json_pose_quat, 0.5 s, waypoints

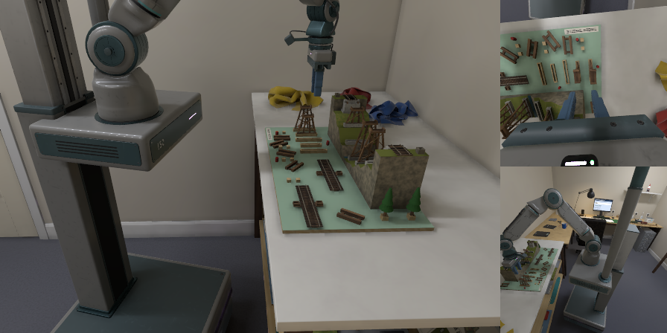R 501 300 149, 1 0 -100, -26 96 -1, 29. Base. Camera 548 -745 440, -21 86 -47, 97 23 0
{"arm": {"position": [0.501, 0.300, 0.149], "rotation": [0.003, -0.133, 0.991, -0.002], "gripper": 0.029}, "base": [0.000, 0.000, 0.000]}

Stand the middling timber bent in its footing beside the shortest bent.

{"arm": {"position": [0.475, 0.318, 0.117], "rotation": [0.002, -0.134, 0.991, -0.001]}}
